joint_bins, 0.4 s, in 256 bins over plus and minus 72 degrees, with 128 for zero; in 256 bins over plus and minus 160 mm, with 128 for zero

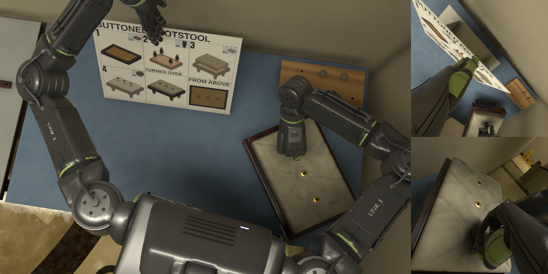R joints 87 30 -105 100 111 -102 -134, 348 -160 157, 0 -2 -100, -91 -41 1, 0, tips 17 39 105, 20 49 106, 7 45 63, -10 42 57, -22 41 52. L joints 78 49 -48 90 98 -102 137, 515 204 391, 13 -88 -46, 1 -46 89, 30, tips 55 -104 75, 27 -144 97, 4 -154 102, -18 -145 98, -40 -123 85. Torso joints 455. Base. Camera 113 21 1236, 17 6 -98, 31 -95 0

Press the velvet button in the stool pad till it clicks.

129 128 129 128 129 126 129 0 128 128 128 128 128 128 128 128 128 127 130 127 128 128 128 128 128 128 128 128 128 128 80 128 128 128 128 128 128 128 128 128 128 128 128 128 128 128 128 128 128 128
